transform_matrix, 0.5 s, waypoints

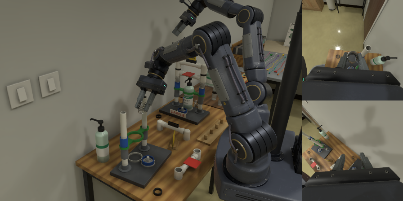R 514 -450 506, 55 33 -77, 51 -86 0, 48. L 474 111 322, 15 65 -74, 97 -24 -1, 32. Base. Camera 106 974 791, 32 -84 -43, -93 -36 1
right matrix: 0.665 0.510 0.545 0.514 0.392 -0.860 0.326 -0.450 0.636 -0.003 -0.772 0.506; gripper: 0.048
left matrix: 0.186 0.970 0.154 0.474 0.719 -0.242 0.652 0.111 0.670 -0.010 -0.743 0.322; gripper: 0.032
base: 0.000 0.000 0.000

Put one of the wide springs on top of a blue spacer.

right matrix: 0.746 0.212 0.632 0.466 0.158 -0.977 0.142 -0.574 0.647 -0.006 -0.762 0.458
left matrix: 0.518 0.722 0.459 0.540 0.532 -0.692 0.488 0.139 0.670 -0.009 -0.742 0.337; gripper: 0.020
